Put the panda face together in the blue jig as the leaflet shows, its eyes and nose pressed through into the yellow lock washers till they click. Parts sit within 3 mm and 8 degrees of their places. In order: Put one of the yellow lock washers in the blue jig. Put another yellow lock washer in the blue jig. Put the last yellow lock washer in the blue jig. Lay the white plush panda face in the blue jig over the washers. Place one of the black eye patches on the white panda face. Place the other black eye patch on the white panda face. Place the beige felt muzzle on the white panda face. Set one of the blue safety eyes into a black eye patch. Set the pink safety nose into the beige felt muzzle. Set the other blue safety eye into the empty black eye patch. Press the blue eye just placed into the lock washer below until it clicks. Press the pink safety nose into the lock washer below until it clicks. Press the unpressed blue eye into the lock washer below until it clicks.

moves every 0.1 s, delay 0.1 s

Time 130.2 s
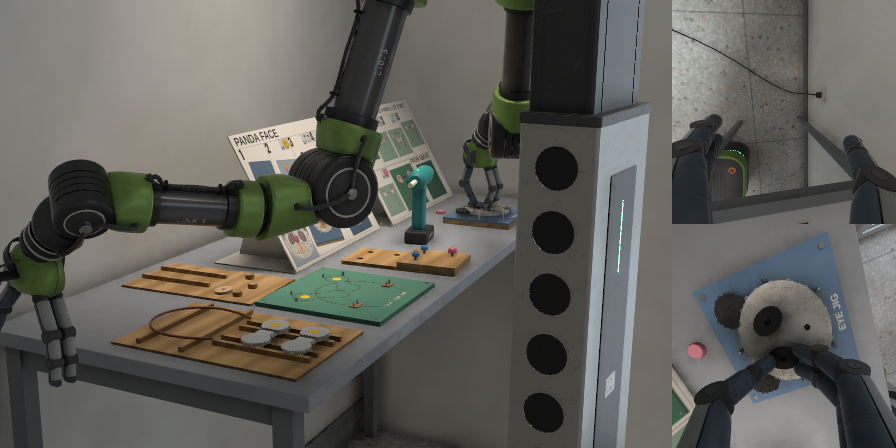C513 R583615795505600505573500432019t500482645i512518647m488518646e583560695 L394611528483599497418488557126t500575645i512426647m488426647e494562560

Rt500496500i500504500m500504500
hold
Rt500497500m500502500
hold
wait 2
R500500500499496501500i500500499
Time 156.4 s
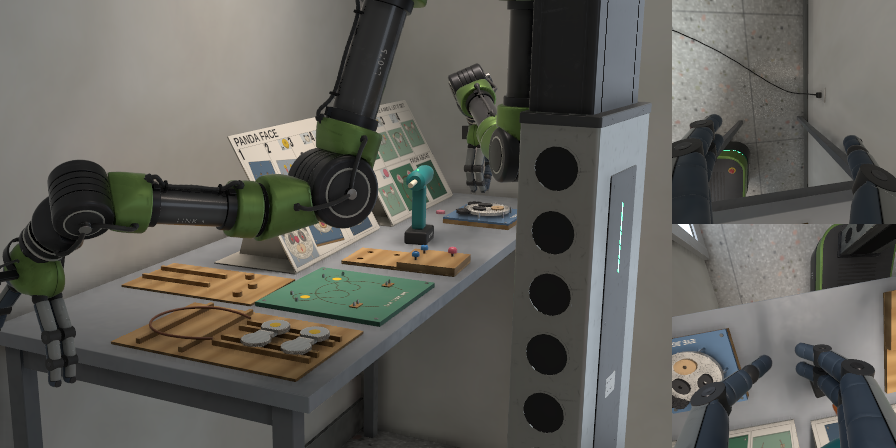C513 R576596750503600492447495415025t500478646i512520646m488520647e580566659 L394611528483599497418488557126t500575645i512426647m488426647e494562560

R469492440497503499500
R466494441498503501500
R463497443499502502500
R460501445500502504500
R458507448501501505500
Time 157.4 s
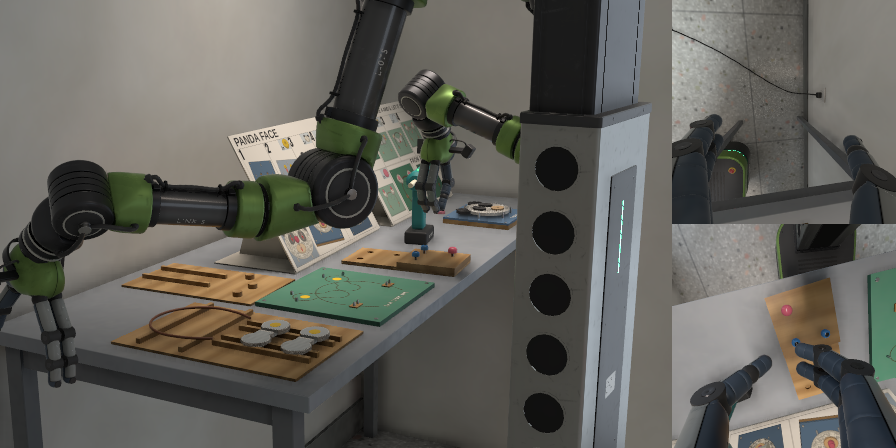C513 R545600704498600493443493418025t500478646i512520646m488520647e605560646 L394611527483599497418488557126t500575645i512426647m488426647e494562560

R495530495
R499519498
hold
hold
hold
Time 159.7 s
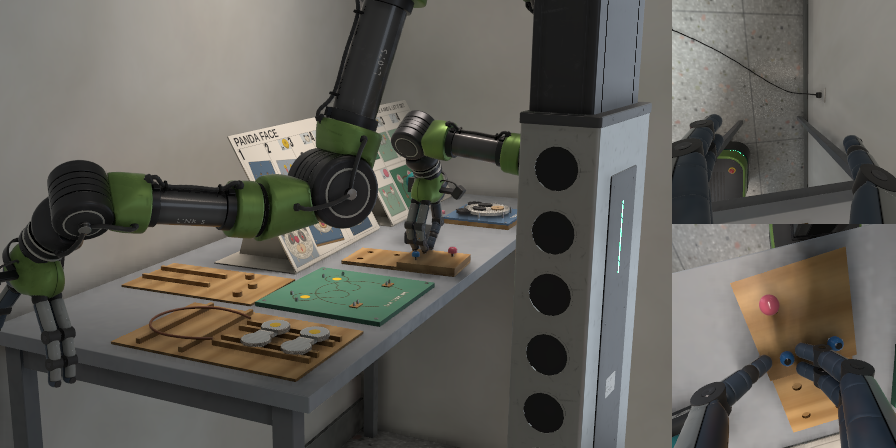C513 R540618702495600493443492418025t500478646i512520646m488520647e607560647 L394611527483599497418488557126t500575645i512426647m488426647e494562560

hold
Rt500505500i500496500m500496500
Rt500506500i500495500m500495500
Rm500495500
Rt500506500i500495500m500495500
Rt500506500i500495500m500495500
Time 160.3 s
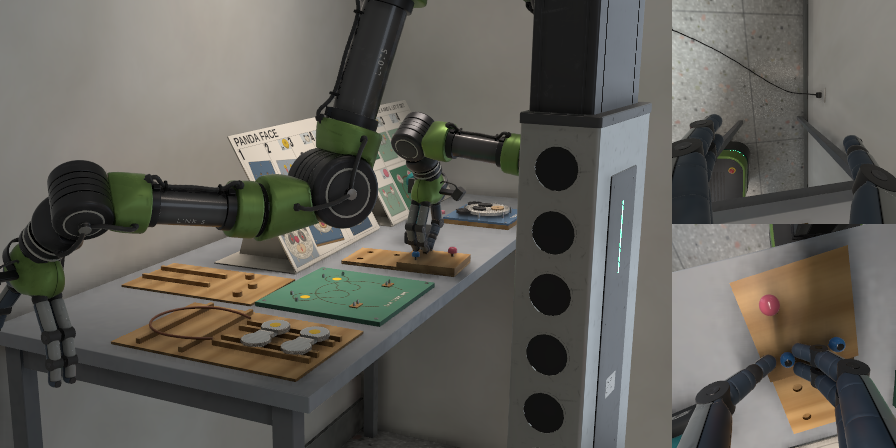C513 R540619702495600493443492418016t500483646i512516647m488516647e607560647 L394611527483599497418488557126t500575645i512426647m488426647e494562560

Rt500506500i500495500m500495500
Rt500506500i500495500m500495500
Rt500502499i500499499m500499499
Rt500505497i500496498m500496498
Rt500509495i500493497m500493497
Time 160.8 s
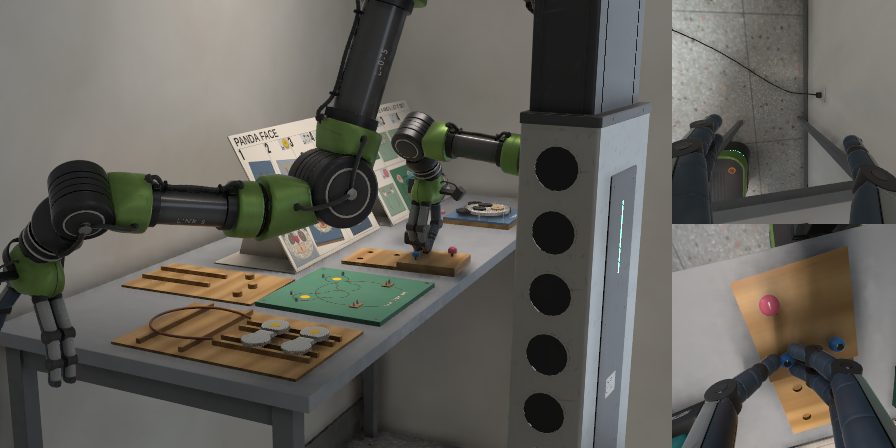C513 R541618702495600493443492418007t500488646i512513647m488512647e607560647 L394611527483599497418488557126t500575645i512426647m488426647e494562560

Rt500511495i500491497m500491497
hold
Ri500493497
Rm500491496
hold
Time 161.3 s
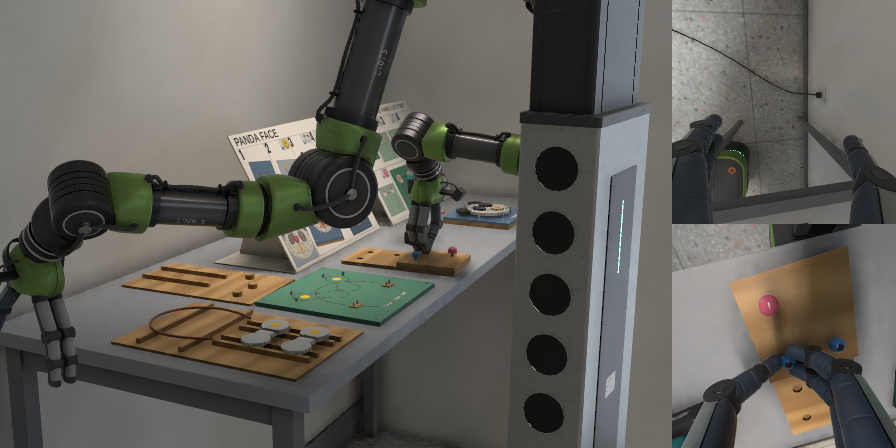C513 R541619702495600493443492418005t500490645i512511646m488512647e607560647 L394611527483599497418488557126t500575645i512426647m488426647e494562560

hold
R501492501
R502482501
R507469500500501499500
R514461501499501496500
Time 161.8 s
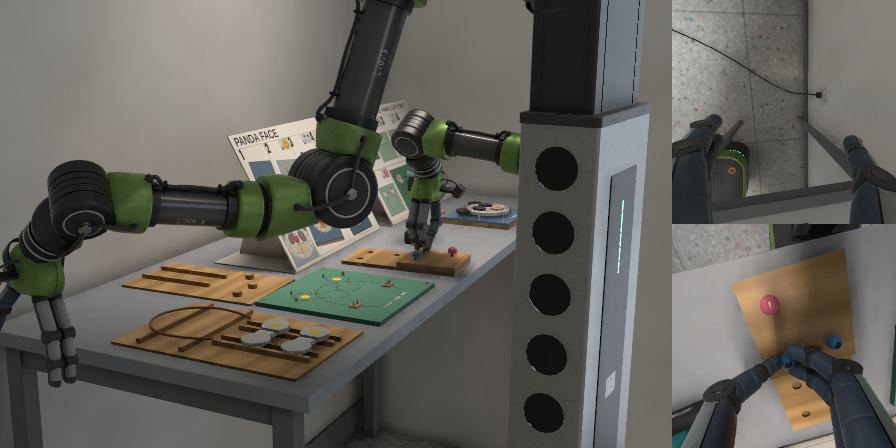C513 R541617702495600493443492418004t500490645i512511646m488512646e607560647 L394611527483599497418488557126t500575645i512426647m488426647e494562560

R524455507499502494500
R531453515499502493500
R536458528499503494500
R537467540499503495500
R535478551500503497500
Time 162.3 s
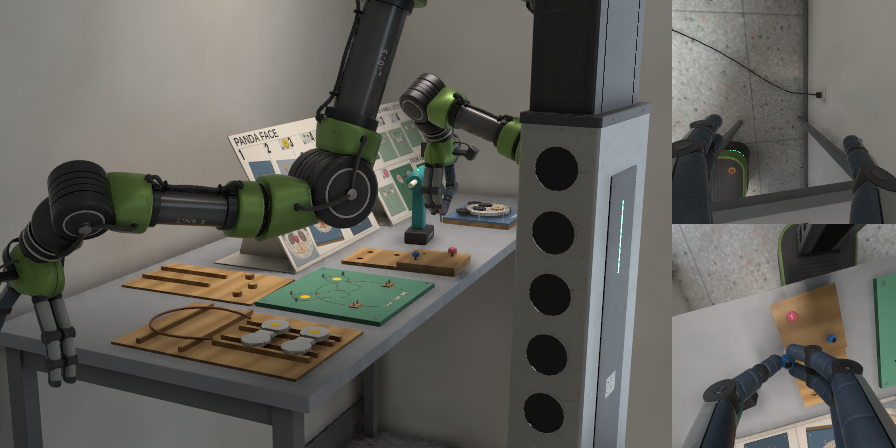C513 R550598707502600492440495420004t500490645i512511646m488512646e604560644 L394611527483599497418488557126t500575645i512426647m488426647e494562560

R532487558501503498500
R529494562502502500500
R528498563502502501500
R526502564502502502500
R525504564502501503500
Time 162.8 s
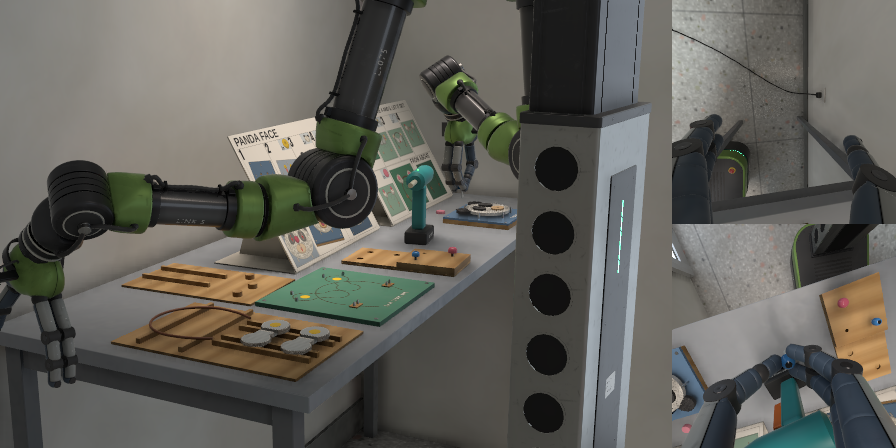C513 R563592731503600492437496423004t500490645i512511646m488512646e586564649 L394611527483599497418488557126t500575645i512426647m488426647e494562560

R523507565502500503500
R522508565502499503500
R522511565501498503500
R521513564501496503500
R521514564501494503500
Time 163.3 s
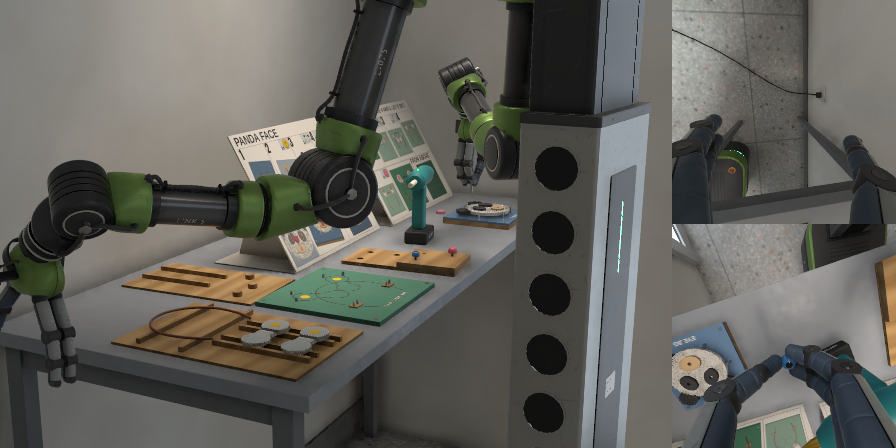C513 R573594759498600493437493423003t500490645i512510645m488512646e578566669 L394611528483599497418488557126t500575645i512426647m488426647e494562560

R520512563501493502500t500508497i500496499m500490496
R519510561501495502500
R517510556
R514514547
R511519536
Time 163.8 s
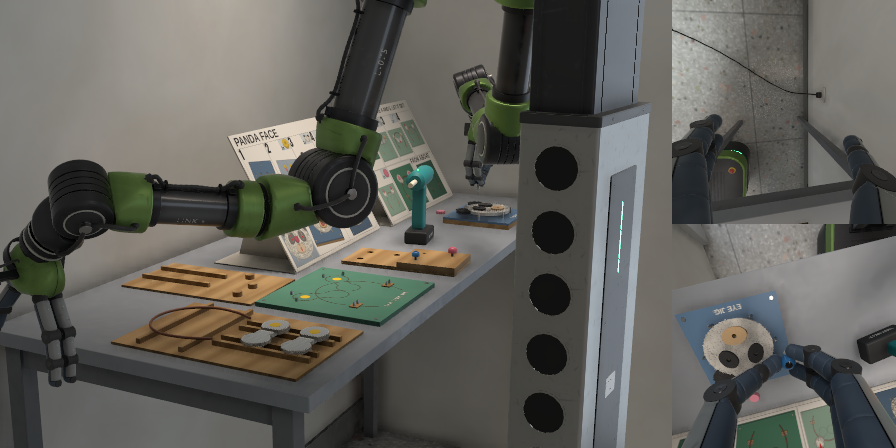C513 R581600786495600492443491418004t500490645i512510646m488512646e578562691 L394611528483599497418488557126t500575645i512426647m488426647e494562560

R507523523501501500500
R504523513
R502516505
hold
hold
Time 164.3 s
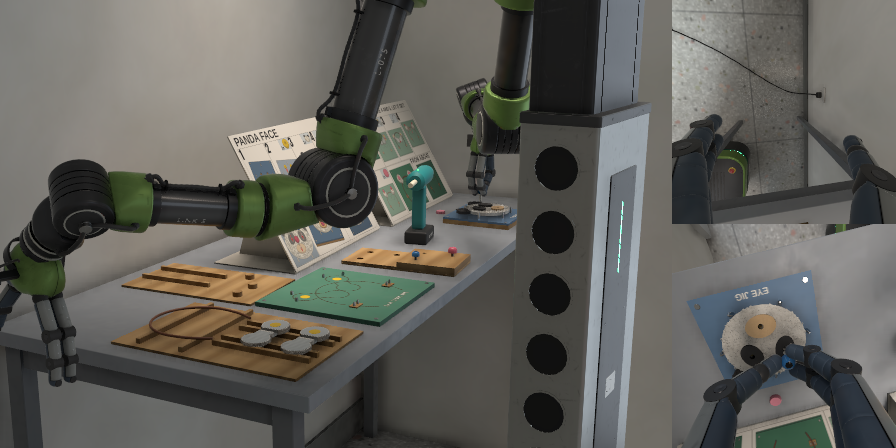C513 R584608796495600493443491419004t500490645i512510646m488512646e578559700 L394611528483599497418488557126t500575645i512426647m488426647e494562560

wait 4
R500500499
hold
R500499499
hold
hold
hold
R500500499
R500501500
R500502500
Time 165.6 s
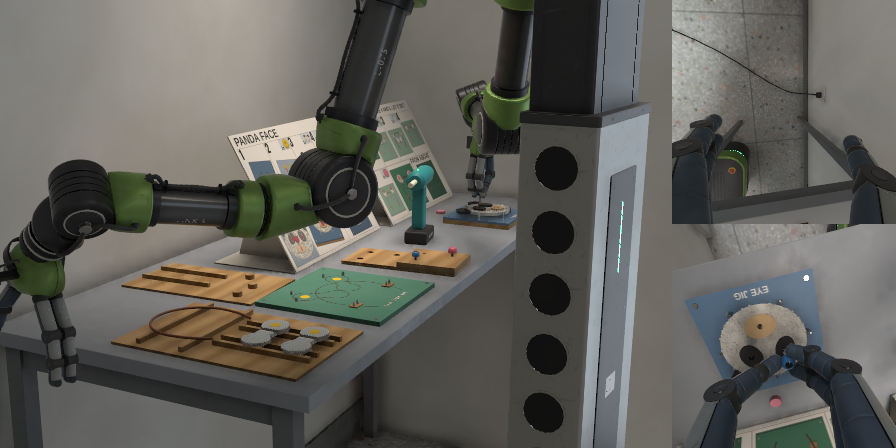C513 R584609796495600493442492419004t500490645i512510646m488512646e578559699 L394611528483599497418488557126t500575645i512426647m488426647e494562560

R500503500
R500504499
R500504499
R500504499
R501503499
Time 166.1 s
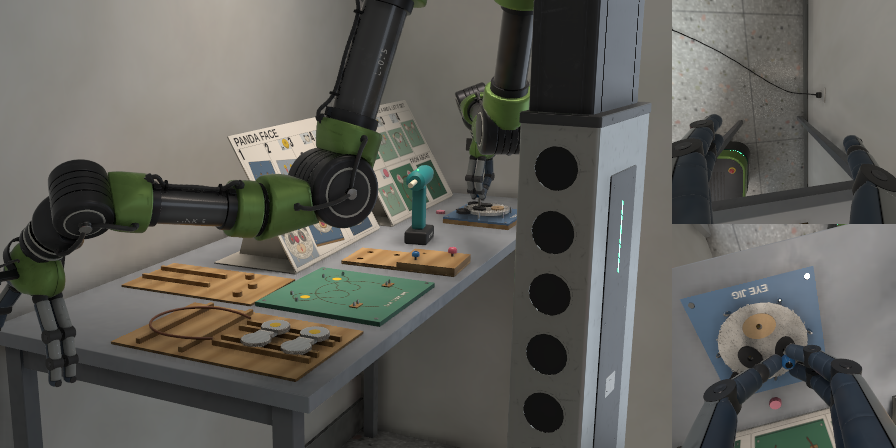C513 R583610796495600493442492419004t500490645i512510646m488512646e578559699 L394611528483599497418488557126t500575645i512426647m488426647e494562560

R501503499
R501502499
hold
hold
hold
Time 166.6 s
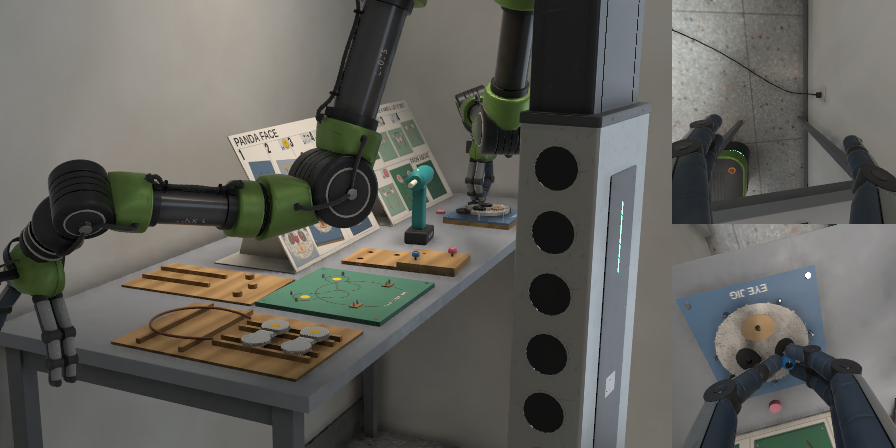C513 R583612796495600493442492419004t500490645i512510646m488512646e578559699 L394611528483599497418488557126t500575645i512426647m488426647e494562560

R501501500
R501502500
R501503500
R501504500
hold
R501503499
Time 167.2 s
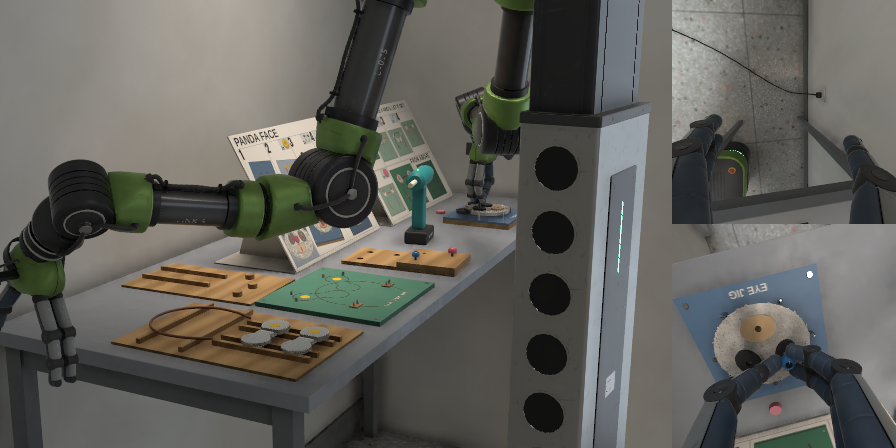C513 R583613796495600493442492419004t500490645i512510646m488512646e578559699 L394611528483599497418488557126t500575645i512426647m488426647e494562560

R501502499
R501503499
hold
hold
hold
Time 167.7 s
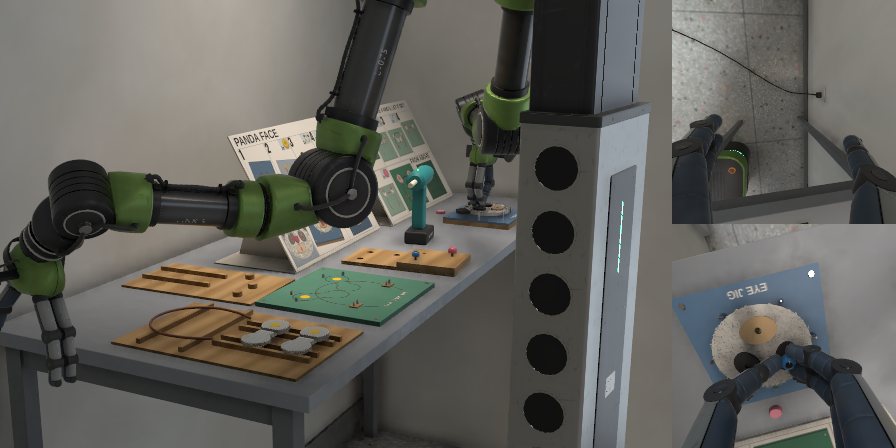C513 R583614796495600493442492419004t500490645i512510646m488512646e578559699 L394611528483599497418488557126t500575645i512426647m488426647e494562560

Rt500506498i500497499m500492497
Rt500502499i500499500m500497499
Rt500499500i500501500m500501500
Rt500498500i500502500m500502500
Rt500497500i500504500m500503500
Rt500496500i500505500m500504500
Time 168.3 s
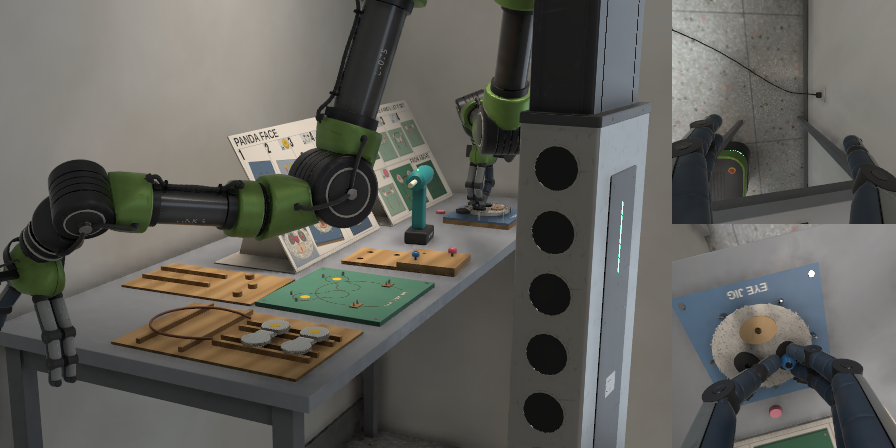C513 R583614796495600493442492419007t500488645i512511646m488513647e578559699 L394611528483599497418488557126t500575645i512426647m488426647e494562560

Rt500494500i500507500m500505500
Ri500504500
Rm500501500
Ri500501501
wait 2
R500490499t500496500i500503500m500504500
